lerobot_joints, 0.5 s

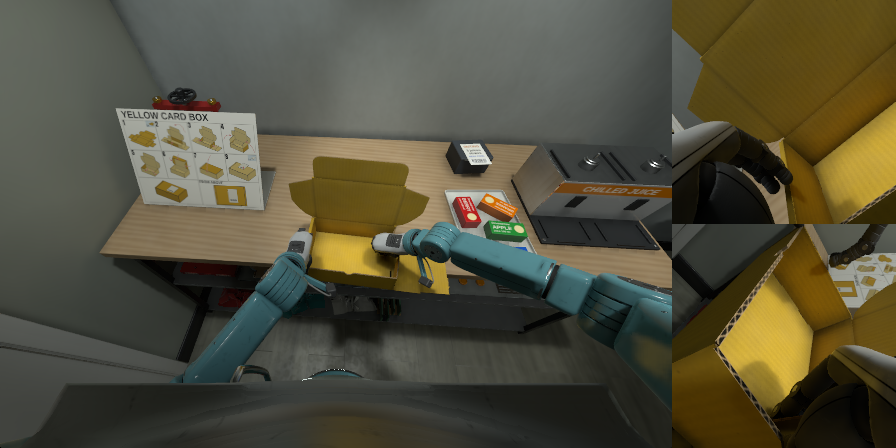R joints 42 37 -74 83 49 -28 -26, 479 -143 779, 29 -10 -95, 36 93 1, 0, tips 15 36 125, 21 51 125, 4 52 124. L joints 3 8 -37 108 -26 -63 41, 429 77 850, 23 0 -97, -97 2 -23, 55, tips 15 -12 124, 21 -81 125, 4 -83 125. Torso joints 384. Base. Head 0 54. Camera 115 0 1430, 58 0 -81, 0 -100 0
{"right_j1.pos": 42.3, "right_j2.pos": 36.6, "right_j3.pos": -74.1, "right_j4.pos": 82.7, "right_j5.pos": 49.5, "right_j6.pos": -27.9, "right_j7.pos": -26.4, "right_grip.pos": 0, "right_thumb_x.pos": 15.1, "right_thumb_y.pos": 36.0, "right_thumb_z.pos": 124.8, "right_index_x.pos": 20.6, "right_index_y.pos": 50.5, "right_index_z.pos": 125.4, "right_middle_x.pos": 4.3, "right_middle_y.pos": 51.7, "right_middle_z.pos": 123.8, "left_j1.pos": 2.9, "left_j2.pos": 7.5, "left_j3.pos": -36.6, "left_j4.pos": 108.1, "left_j5.pos": -26.3, "left_j6.pos": -62.8, "left_j7.pos": 41.5, "left_grip.pos": 58, "left_thumb_x.pos": 14.8, "left_thumb_y.pos": -11.9, "left_thumb_z.pos": 124.5, "left_index_x.pos": 20.8, "left_index_y.pos": -81.0, "left_index_z.pos": 125.5, "left_middle_x.pos": 4.1, "left_middle_y.pos": -83.5, "left_middle_z.pos": 125.1, "t1.pos": 384.2, "forward.pos": 0.0, "left.pos": 0.0, "turn_left.pos": 0.0, "pan.pos": 0.0, "tilt.pos": 54.5}

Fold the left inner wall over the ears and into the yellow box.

{"right_j1.pos": 42.9, "right_j2.pos": 38.3, "right_j3.pos": -73.4, "right_j4.pos": 86.7, "right_j5.pos": 48.4, "right_j6.pos": -31.0, "right_j7.pos": -24.5, "right_grip.pos": 14, "right_thumb_x.pos": 15.1, "right_thumb_y.pos": 28.2, "right_thumb_z.pos": 124.9, "right_index_x.pos": 20.6, "right_index_y.pos": 60.4, "right_index_z.pos": 125.5, "right_middle_x.pos": 4.3, "right_middle_y.pos": 61.0, "right_middle_z.pos": 124.3, "left_j1.pos": 14.8, "left_j2.pos": 14.6, "left_j3.pos": -41.9, "left_j4.pos": 109.7, "left_j5.pos": -4.4, "left_j6.pos": -67.2, "left_j7.pos": 29.0, "left_grip.pos": 68, "left_thumb_x.pos": 14.9, "left_thumb_y.pos": -6.5, "left_thumb_z.pos": 124.5, "left_index_x.pos": 20.8, "left_index_y.pos": -86.8, "left_index_z.pos": 125.6, "left_middle_x.pos": 4.3, "left_middle_y.pos": -87.0, "left_middle_z.pos": 125.3, "t1.pos": 384.2, "forward.pos": 0.0, "left.pos": 0.0, "turn_left.pos": 0.0, "pan.pos": 0.0, "tilt.pos": 54.5}
